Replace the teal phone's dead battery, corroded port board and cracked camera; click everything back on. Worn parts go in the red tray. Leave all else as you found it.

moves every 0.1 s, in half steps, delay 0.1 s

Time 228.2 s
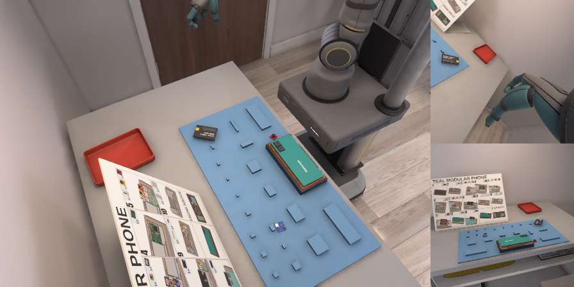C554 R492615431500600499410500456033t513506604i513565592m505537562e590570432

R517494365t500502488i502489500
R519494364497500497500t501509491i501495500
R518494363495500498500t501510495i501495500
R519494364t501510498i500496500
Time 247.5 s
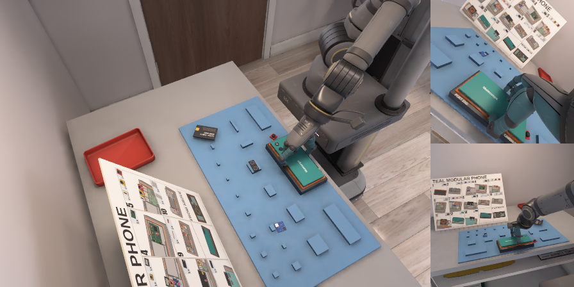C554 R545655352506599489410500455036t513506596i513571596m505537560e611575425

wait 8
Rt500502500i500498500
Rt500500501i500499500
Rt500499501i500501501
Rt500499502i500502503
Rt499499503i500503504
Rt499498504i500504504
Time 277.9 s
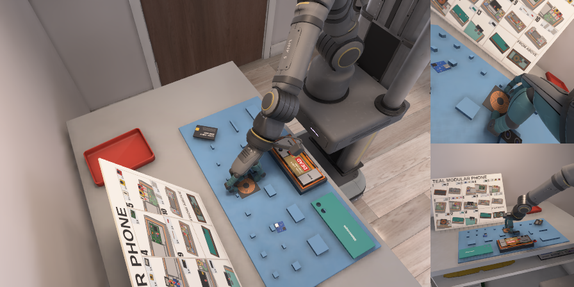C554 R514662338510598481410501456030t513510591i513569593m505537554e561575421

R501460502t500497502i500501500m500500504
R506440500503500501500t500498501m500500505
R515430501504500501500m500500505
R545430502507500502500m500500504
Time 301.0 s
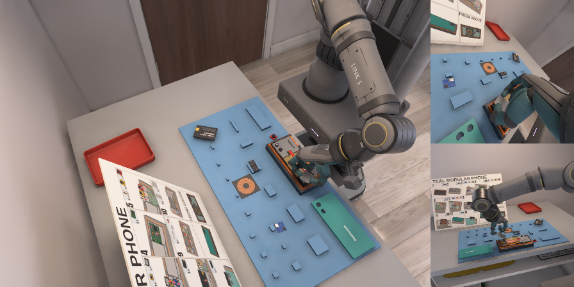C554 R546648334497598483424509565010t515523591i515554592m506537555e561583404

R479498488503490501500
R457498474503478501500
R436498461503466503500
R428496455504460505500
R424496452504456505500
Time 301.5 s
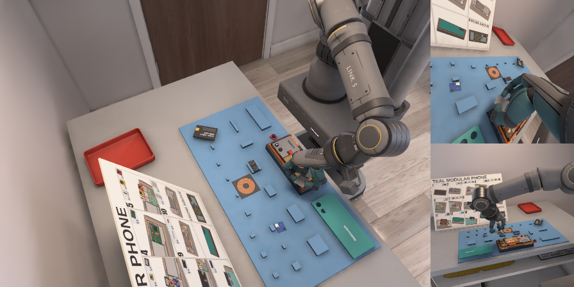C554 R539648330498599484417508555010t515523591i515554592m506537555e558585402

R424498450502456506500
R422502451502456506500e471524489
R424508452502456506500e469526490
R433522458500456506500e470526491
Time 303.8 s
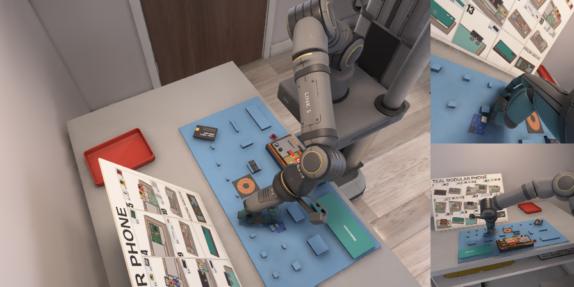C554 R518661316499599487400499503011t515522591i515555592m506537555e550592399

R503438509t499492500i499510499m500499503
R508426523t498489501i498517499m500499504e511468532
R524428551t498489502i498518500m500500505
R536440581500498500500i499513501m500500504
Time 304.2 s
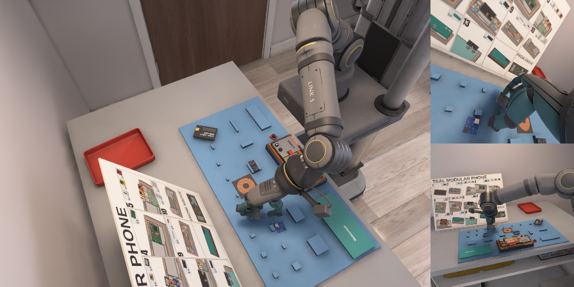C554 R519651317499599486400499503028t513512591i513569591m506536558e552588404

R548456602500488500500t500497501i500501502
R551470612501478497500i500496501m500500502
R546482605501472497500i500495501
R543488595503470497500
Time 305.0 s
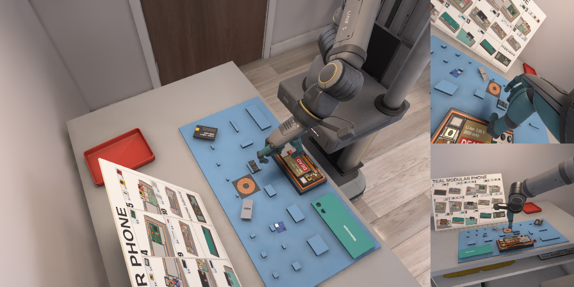C554 R534644348504599489403501476034t513507593i512571594m506537562e597571427

R534502581497464499500
R526520559499474498500
R517534537501482497500
R506530517
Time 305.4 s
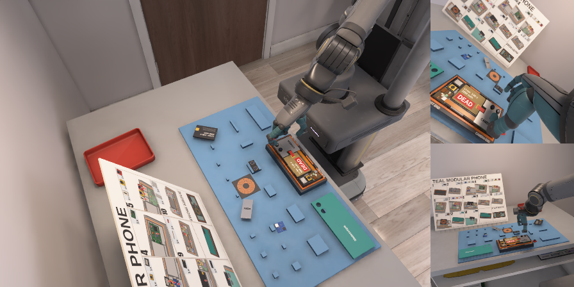C554 R539645360506599489409500459034t513507593i512571594m506537562e606573437

hold
hold
R498502501500498500500
hold
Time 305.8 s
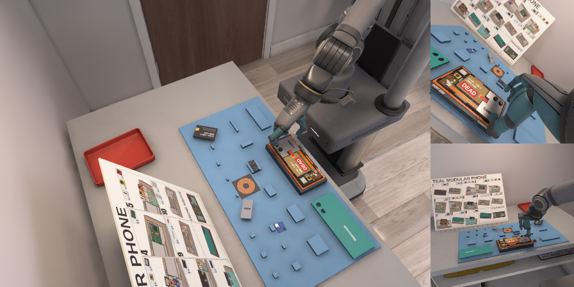C554 R540648362507599490410502456034t513507593i512571594m506537562e605573437

hold
hold
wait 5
R494496477t500501499i501499499
R491494450
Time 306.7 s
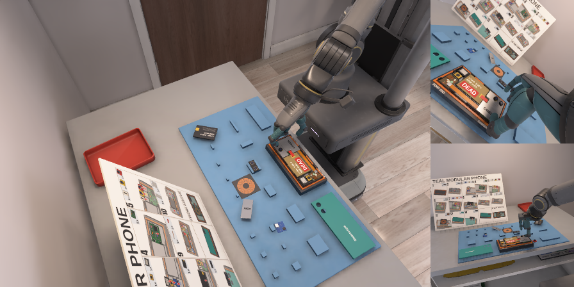C554 R540648362507599490410501456034t513507593i512571594m506537562e605573437

R487498431
R487508426499502503500
R489522444
R495534466
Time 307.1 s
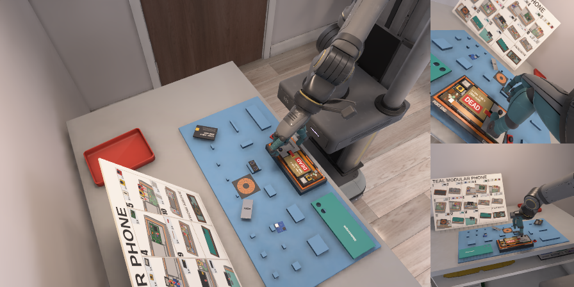C554 R538649351506599490410501456033t513508592i513570593m506537562e597571429

R497528484
hold
hold
hold
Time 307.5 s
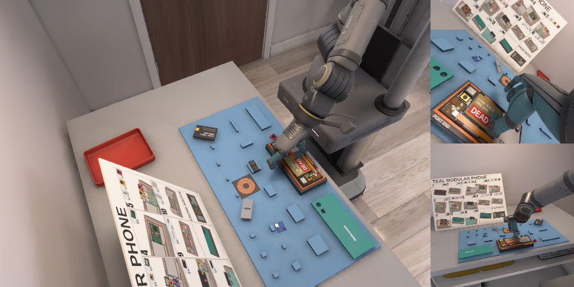C554 R538653348505599489410500457033t513508592i513570593m506537562e593571427

R499500503
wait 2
R498508501
R498514501
R498518501
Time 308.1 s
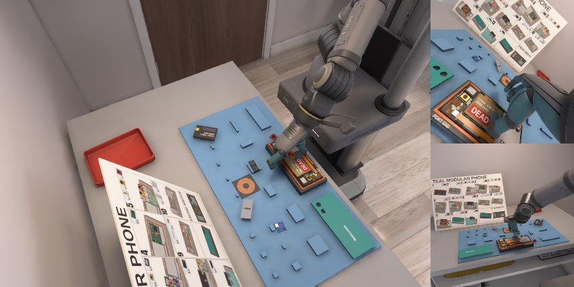C554 R538653348505599489410500456033t513508592i513570593m506537562e593570426

R498514501
R498514501
R498514501
R498516501
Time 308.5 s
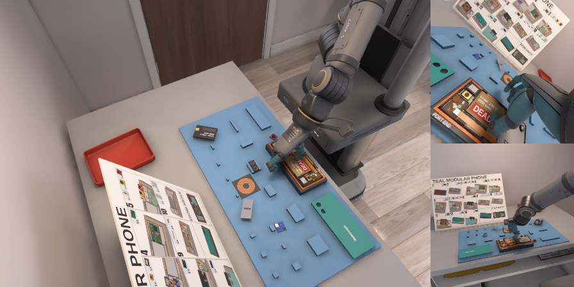C554 R538655348505599489410500456032t513508591i513570593m506537562e591570426

R499518503
R499518503t500499501
hold
R499510503
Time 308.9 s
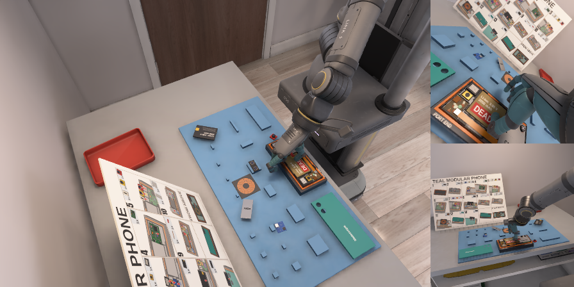C554 R538656348507599490410502456033t512508591i513570593m506537562e589570426

R499502504
R499494504
R499488504t501499502
R499486503
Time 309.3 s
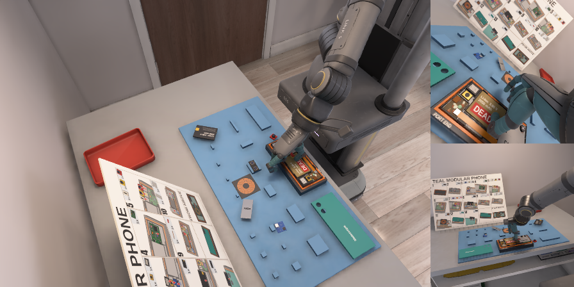C554 R538656348507599490410502456033t513508592i513570593m506537562e591571426

Rt501500500
Rt500500499
hold
hold
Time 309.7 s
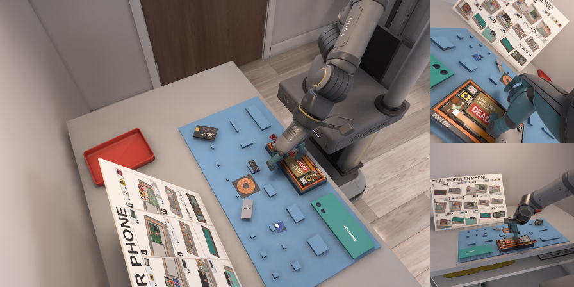C554 R538654348505599489410500456033t513508592i513570593m506537562e593571426

R498478505
R500458513
R503444533
R507446552501500497500
R509462564
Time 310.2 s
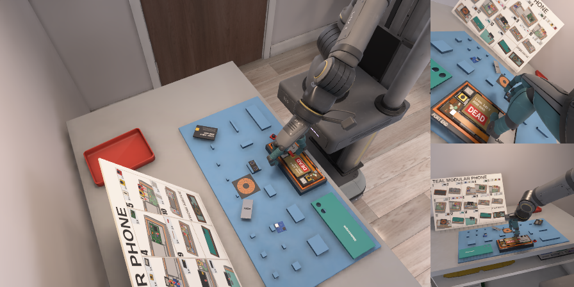C554 R538648351505599489410500457033t513508592i513570593m506537562e600571431

R509482564501498496500
R506506549
R503524528
R500524513
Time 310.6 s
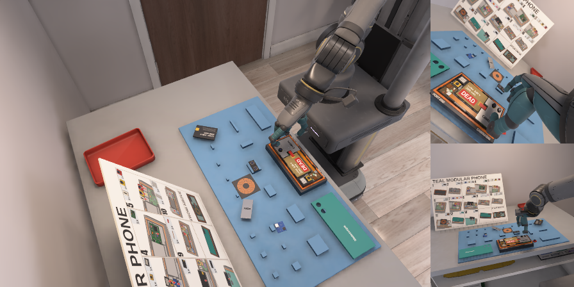C554 R540645360507599489410502456033t513508592i513570593m506537562e605573437

hold
hold
hold
hold
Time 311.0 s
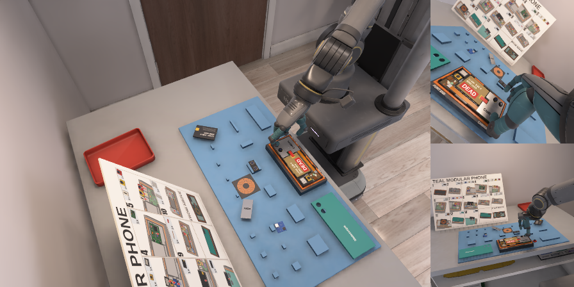C554 R540648361507599490410502456033t513508592i513570593m506537562e605573437

R498500501
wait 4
R498512501
R499524503500502500500
R499532503
R501532502
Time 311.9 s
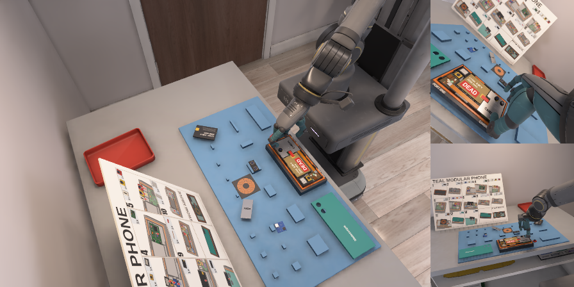C554 R540651361507599490410502456033t513508592i513570593m506537562e604573436

R498528501
R498522501
R498514501
R498510501
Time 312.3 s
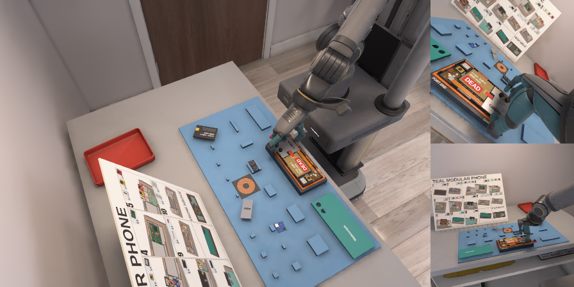C554 R540655361507599490410502457033t513508592i513570593m506537562e603572434

hold
hold
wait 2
Rt500505499i500495499
hold
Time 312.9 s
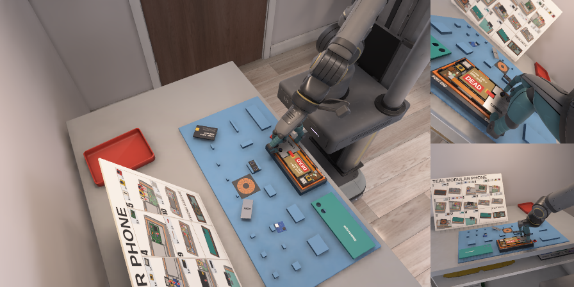C554 R540656361507599490410502457032t513509592i513569592m506537562e603572434

hold
Rt500501500i500497499
Rt500506500i501492498m500500498
Rt501511499i502488496m500500497
Rt501513498i502487496
Rm500500497
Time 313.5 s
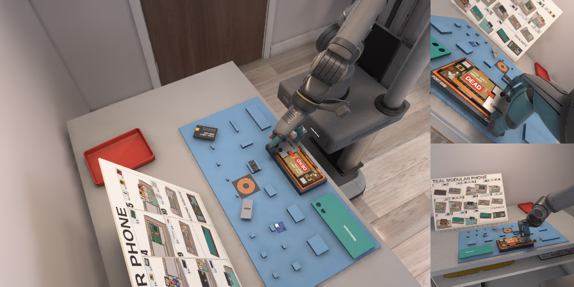C554 R540656361507599490410502457030t513510592i513568592m506537559e603572434

hold
Rm500500497
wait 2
R500498500m500500498
hold
R500496500
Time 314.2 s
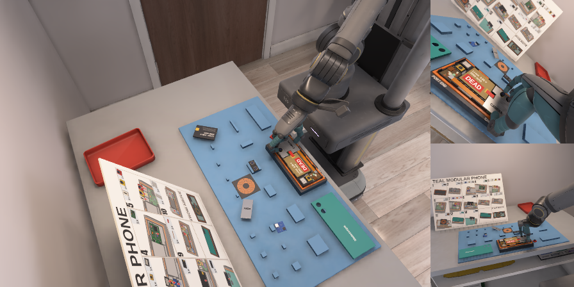C554 R540655361507599490410502457030t513510592i513567592m506537555e603572434

R499494503m500501498
hold
R498494501
hold
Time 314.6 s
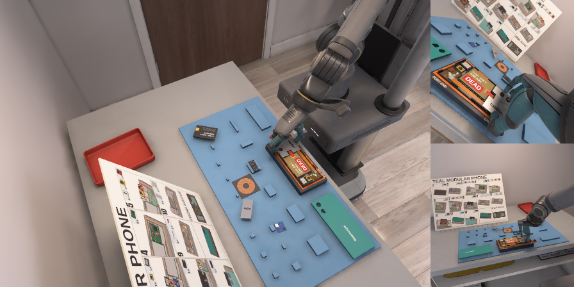C554 R540655362507599490410502457030t513510592i513568592m506538553e603572434

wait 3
Rt500511498i501489497
R498498501t500509498i501490497
R498494501t500508498i501491497
R498490501i501492498
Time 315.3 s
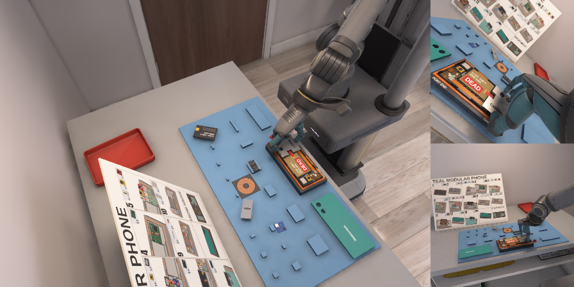C554 R540654361507599490410502457030t513510592i513567592m506538553e603572434

R498486501t499507498
R498482501i501493498
R498478501t499506498
R498476501t500506499
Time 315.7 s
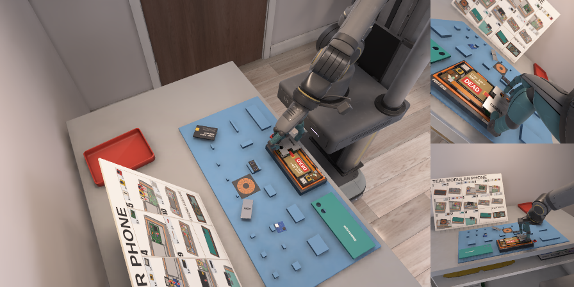C554 R540652361507599490410502457030t513510592i513568592m506538553e604572435

R498476501
R498478501
R498484501
Ri501494499
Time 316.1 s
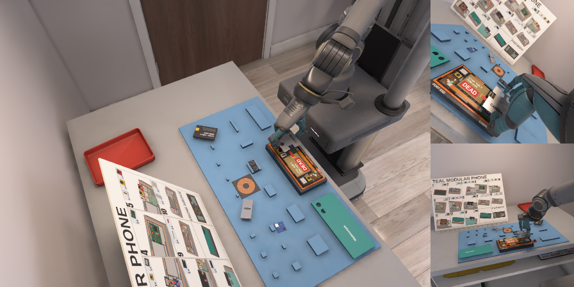C554 R540648361507599490410502457030t513509592i513567591m506538553e605573437

hold
hold
R473498501500504500500
R442498499500510500500
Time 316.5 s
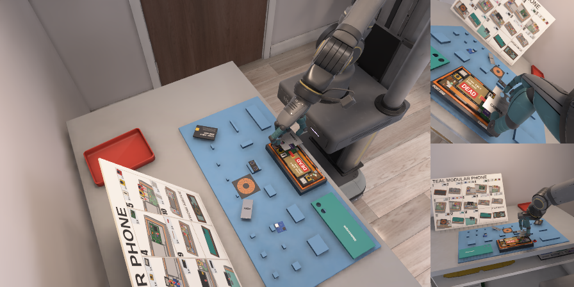C554 R540648361507599490410502457030t513510592i513567592m506538553e605573436

R410498497499516498500
R389498496499518498500
R376500496497520499500
R370506496498522501500
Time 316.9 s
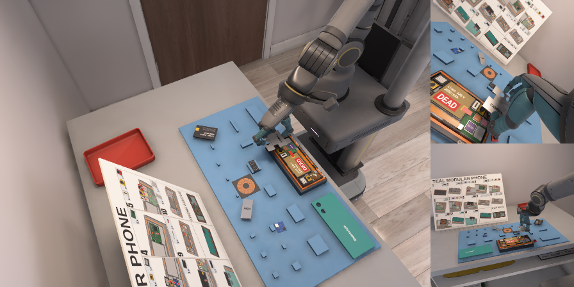C554 R526647361507599489407503464030t513510592i513567592m506538553e593570430

R380518497498522501500
R398534497498522501500
R432550498498518501500
R464562500498514501500
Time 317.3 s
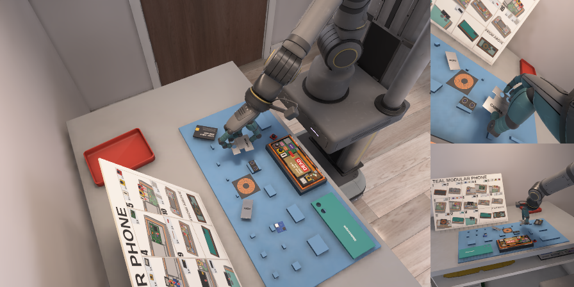C554 R507651360507599488403503476030t513510592i513567592m506538553e574571427

R487560500498510501500
R498552501
R500534500
R501520502
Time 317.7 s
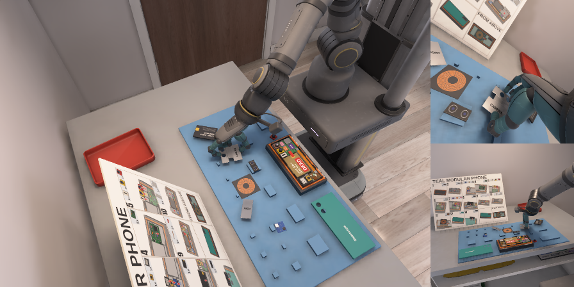C554 R504660360506599487402503481030t513510592i513567592m506538553e568572426

hold
hold
R498500501
hold
hold
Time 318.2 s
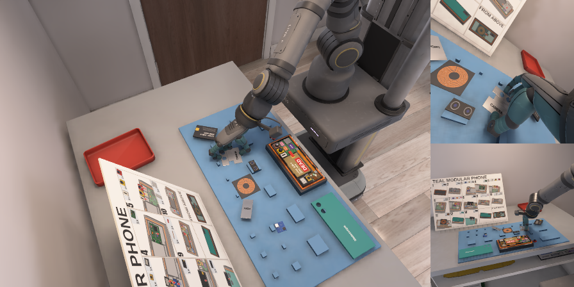C554 R504662360506599487402503481030t513509592i513567592m506538553e567573426

Rt500504499i500495499
R498498501t500501500i500498500
R498496501t500499501i500501500
R498492501t501498501i500502500
R500486500t500498502
R500480500t500499500i500503501m500499504
R500474500i500502502m500500505
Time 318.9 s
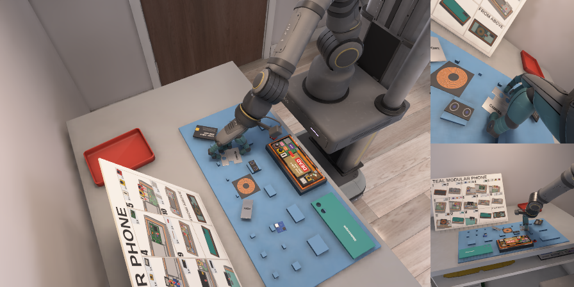C554 R504660359506599487402503481033t513508593i513569592m506538553e568572426

R500474500m500500505
R500480500m500500505
R498488501m500499504
hold
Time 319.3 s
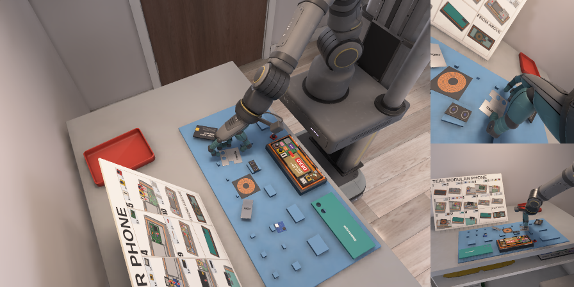C554 R505657359505599487402503481034t513508593i513571593m506537560e570572427

Rm500500502
hold
hold
R498484501500484500500t500505498i500495498
R500470500500468500500t501511498i501489498
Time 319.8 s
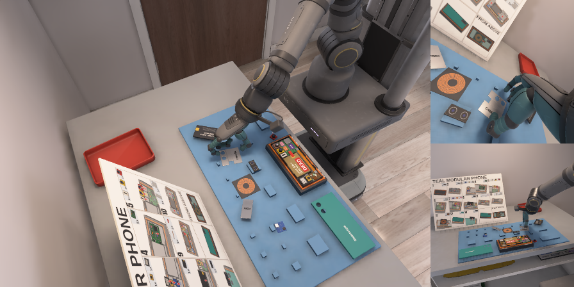C554 R504656359506599487402503481033t513508593i513571593m506537562e571572427

R504460501501454502500t501511498i501489498
R511460501500450500500t501510499
R521466499500448500500t501507500i501495500
R529470498500448500500t500501500i500499500
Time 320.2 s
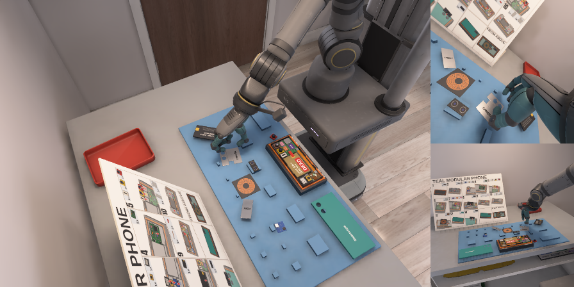C554 R506651360508599489409503458015t514520590i514559591m506537563e576571428

R537476496500448500500t499496499i500497499m500500499
R539480495500448500500t499497500i500498500m499500500
R540484495500446500500t500502500
R540486495498446501500i500499501
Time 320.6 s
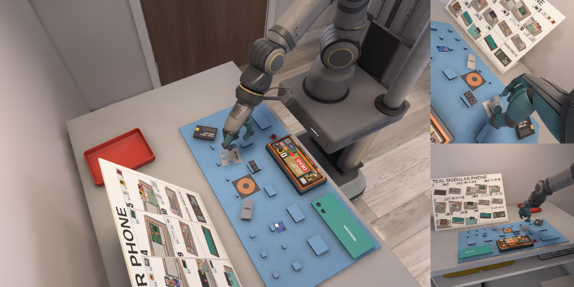C554 R512647359511599492425503434015t514519590i514556591m505537562e581570428

R542488494498448501500t501500500i500499500
R542490494498448501500t500502499i500496499m501500499
R543490496500448500500t500499500i500499500m501500500
R543492496500448500500t500503499i500497499m500500499
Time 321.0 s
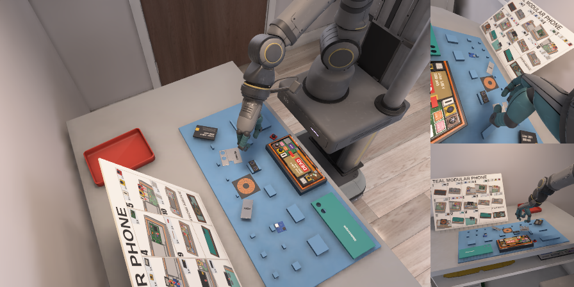C554 R519645358512599495447502415011t514522590i515554591m505537562e583570428

R543492496500448500500t500501500i500501500m500500501
R543492496500448500500
R543494496500448500500
R545494495500448500500
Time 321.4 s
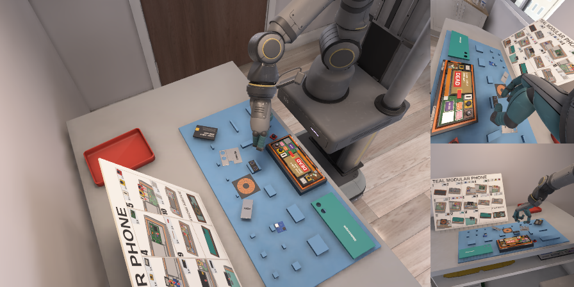C554 R526644358512599499475502403010t514523590i515555591m505537562e583570428

R543496496500450500500
R543498496499450498500
R543500496499450498500
R543502496499448498500
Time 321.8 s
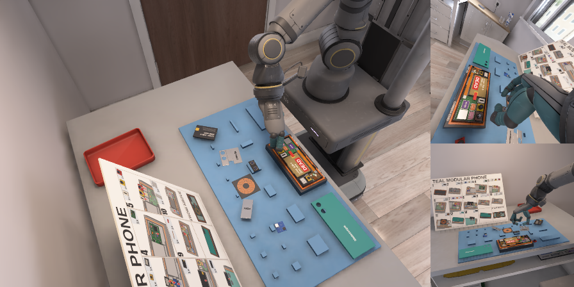C554 R534643357512599502503502400010t514523590i515555591m505537563e581570428

R543506496500448500500
R541514496500450500500
R531524498500456500500
R521532499500466500500
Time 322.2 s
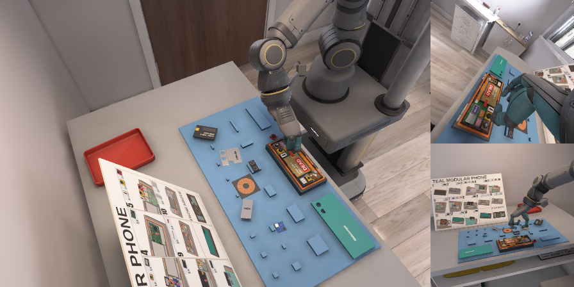C554 R541645356511599506535502406010t514523590i515555591m505537563e577570428

R508528499500478500500
R503516501
hold
hold
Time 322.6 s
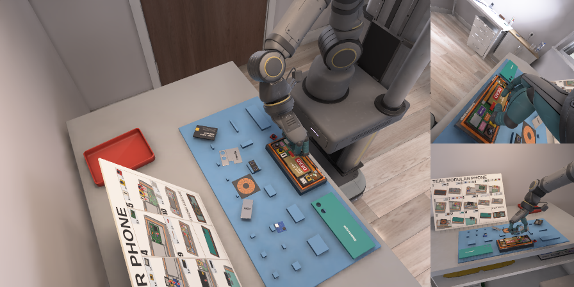C554 R543649356510599507544502410010t514523590i515555591m505537563e573571428

hold
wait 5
R500512500
R499524498
R499532498
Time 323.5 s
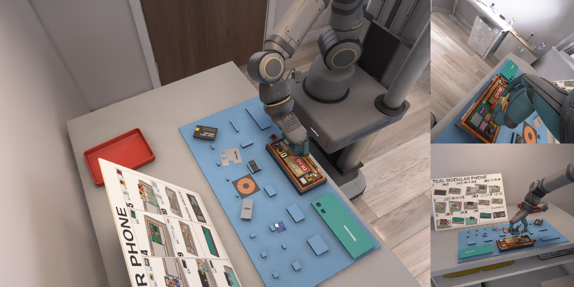C554 R543650356510599507543502410010t514523590i515555591m505537563e572571428

R497530499
R498526501
R498520501
R499514503
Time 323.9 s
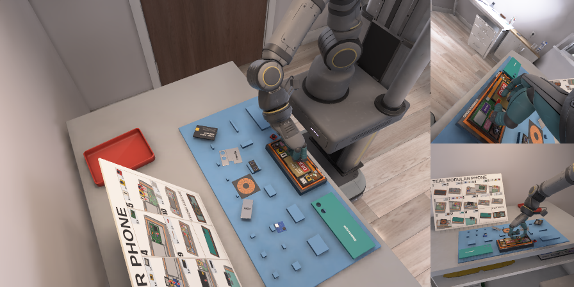C554 R543655356510599507543502410010t514523590i515555591m505537563e569572428

R498508501
R498504501
hold
hold
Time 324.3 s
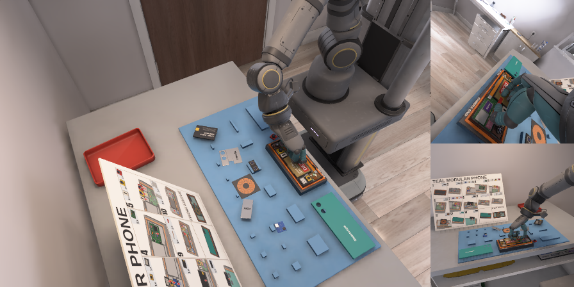C554 R543656356510599507543502410010t514523590i515555591m505537563e568572428

Rt500502500i500498500
Rt500504500i500496500
Rt500504500i500496500
Rt500503500i500495500
Rt500499500i500499500
Rt501502498i501496498m500500499
Rt501507497i501493496m500500497
